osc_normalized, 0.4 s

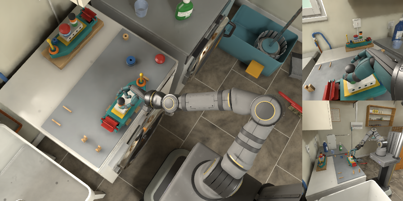R 503 -47 142, 45 66 -61, 83 -55 2, 26, tips 13 13 104, 13 66 106, 6 37 62. Base. Camera 244 220 1264, 14 -28 -95, -82 -57 5

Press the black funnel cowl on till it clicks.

[-0.007, -0.006, 0.051, 0.000, 0.000, 0.000, 0.35, 0.000, 0.000, 0.000, 0.000, 0.000, 0.000, 0.000, 0.000, 0.000, 0.000, 0.000, 0.000]
